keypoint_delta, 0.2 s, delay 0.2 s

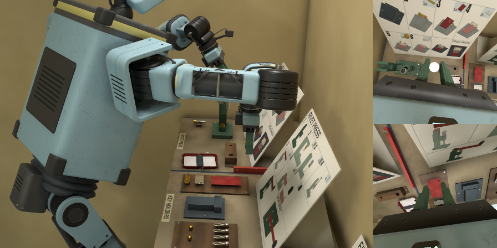R 197 643 1503, 1 100 0, -7 0 -100, 30. L 159 523 1845, 56 82 -8, -14 0 -99, 25. Base. Camera 781, 0 35 94, 100 -1 0

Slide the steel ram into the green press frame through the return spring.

R512533574499501499500500499 L499475569505501530496501481 B500500500
